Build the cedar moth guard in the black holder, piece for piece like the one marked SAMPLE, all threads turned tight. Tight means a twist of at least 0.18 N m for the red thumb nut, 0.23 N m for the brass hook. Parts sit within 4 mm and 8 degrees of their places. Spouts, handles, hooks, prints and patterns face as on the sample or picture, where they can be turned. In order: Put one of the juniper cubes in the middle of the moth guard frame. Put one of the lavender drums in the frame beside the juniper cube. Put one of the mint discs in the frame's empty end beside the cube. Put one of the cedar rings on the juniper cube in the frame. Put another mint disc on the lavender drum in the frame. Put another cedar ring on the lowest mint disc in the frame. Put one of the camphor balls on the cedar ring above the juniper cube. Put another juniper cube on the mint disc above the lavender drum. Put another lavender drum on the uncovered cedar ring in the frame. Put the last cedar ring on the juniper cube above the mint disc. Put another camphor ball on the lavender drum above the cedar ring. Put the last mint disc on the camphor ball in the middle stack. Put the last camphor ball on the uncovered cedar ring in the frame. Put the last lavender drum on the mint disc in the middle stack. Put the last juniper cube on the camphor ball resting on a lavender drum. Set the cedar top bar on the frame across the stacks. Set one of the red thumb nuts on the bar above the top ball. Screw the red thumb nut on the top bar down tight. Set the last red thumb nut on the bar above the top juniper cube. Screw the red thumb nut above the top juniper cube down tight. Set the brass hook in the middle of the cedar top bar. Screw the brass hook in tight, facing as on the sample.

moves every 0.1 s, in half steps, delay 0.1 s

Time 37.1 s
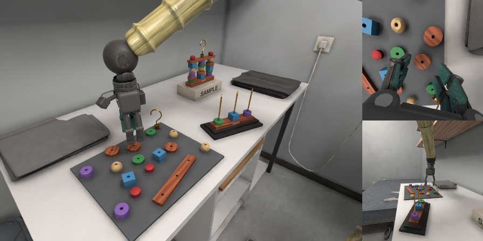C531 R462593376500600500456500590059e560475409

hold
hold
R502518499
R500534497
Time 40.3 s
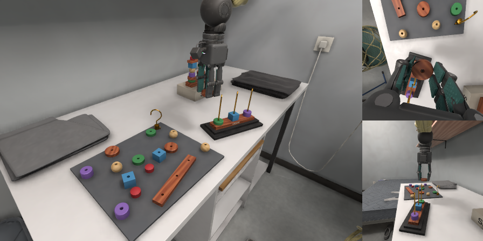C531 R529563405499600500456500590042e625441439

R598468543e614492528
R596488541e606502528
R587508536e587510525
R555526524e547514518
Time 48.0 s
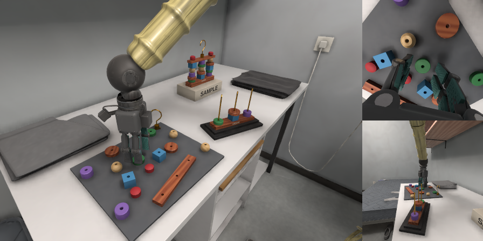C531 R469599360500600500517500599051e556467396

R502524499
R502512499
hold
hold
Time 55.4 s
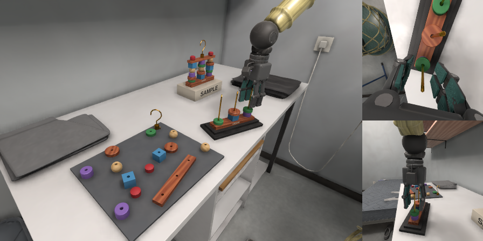C531 R568581422500600500456500590048e658451453

R437440473e455468478
R412470462e413474475
R404494459500500497511e391486475
R403506457e386494474
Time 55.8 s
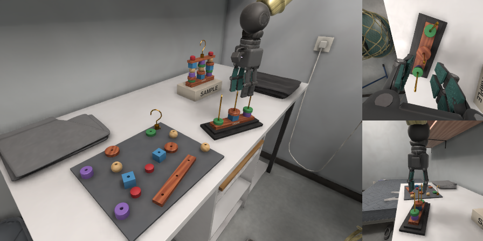C531 R551571415501600500456500590050e644444447

R400510457e388500475
R401512456e394506472
R401510456500500503500e400510470
R400510457e403512467
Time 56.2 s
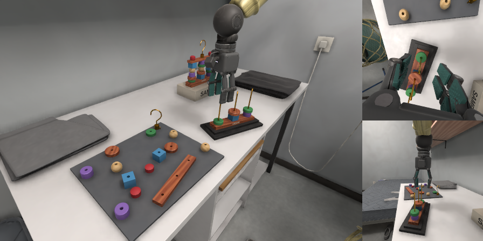C531 R530573406501600500456500590059e621445440

R400510457e403518465
R400512457e409522465
R400512457e412524462
R400512457e415526460
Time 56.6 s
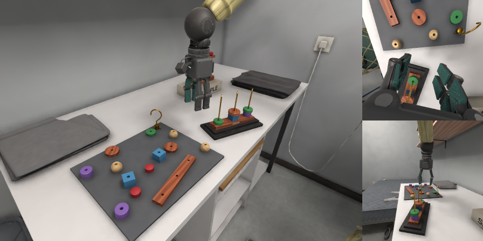C531 R508575396501600500456500590060e600449432

R400512457e417530458
R401510459e420532456
R400510457e421534454
R401510459e424538452
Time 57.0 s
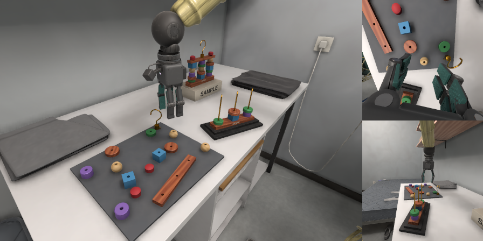C531 R487577387501600500456500590059e582456423

R400512457e426542451
R401514459e429544448
R401514459e429548445
R402520460e430556444
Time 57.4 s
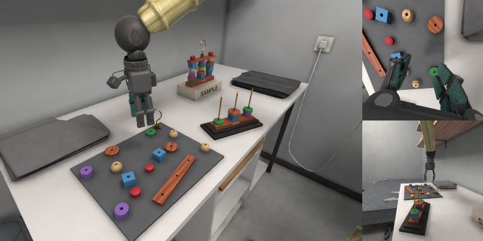C531 R468579378501600500456501590059e570463414

R405528460
R417546466
R435556474
R461554486
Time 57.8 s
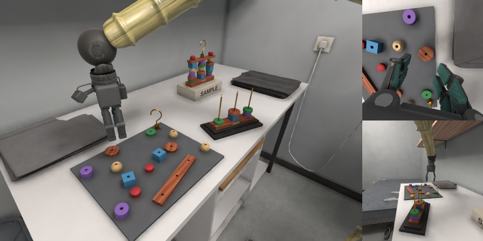C531 R449587370501600500456501590059e555477401

R485542497
R497522503
R498506504
hold
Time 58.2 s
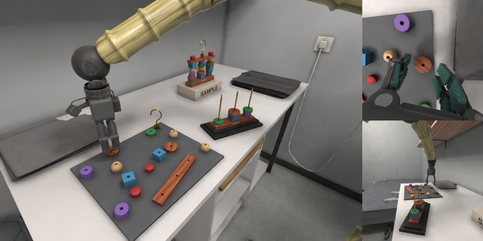C531 R446594369500600500456500590060e550484397

hold
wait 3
R501500502
hold
hold
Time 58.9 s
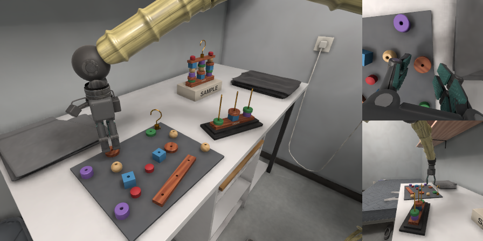C531 R446594369500600500456500590059e551484397

hold
R502514499
R502532499e495524504
R502540499
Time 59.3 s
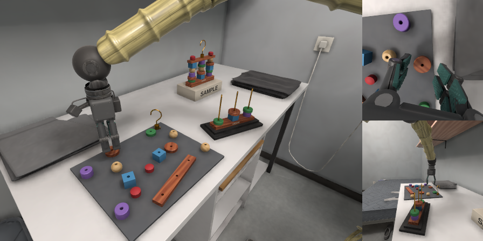C531 R446596369500600500456500590059e550486397

R503538500
R503520500
R502506499
hold
